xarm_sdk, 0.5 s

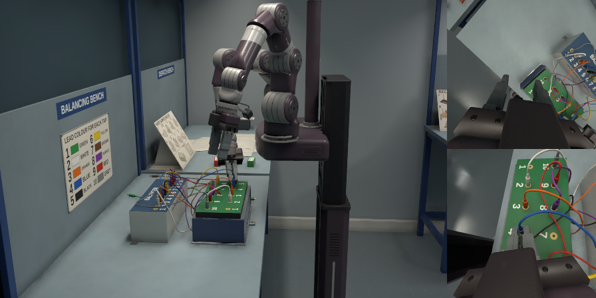R 234 106 148, -17 68 -71, 97 25 1, 10. L 246 445 338, 21 14 -97, 58 -82 1, 50. Base. Camera 72 1824 696, 11 -96 -24, -99 -11 -2
right.set_servo_cartesian([233.7, 105.5, 148.5, 179.4, -44.4, 104.8])
right.set_gripper_position(92)
left.set_servo_cartesian([246.5, 445.0, 338.4, 179.3, -14.7, 35.5])
left.set_gripper_position(454)
base.move(0.0, 0.0, 0.0)

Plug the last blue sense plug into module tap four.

right.set_servo_cartesian([233.7, 105.2, 142.5, 179.2, -44.3, 104.9])
right.set_gripper_position(0)
left.set_servo_cartesian([246.4, 444.8, 338.5, 179.3, -14.7, 35.5])
base.move(0.1, 0.1, 0.0)
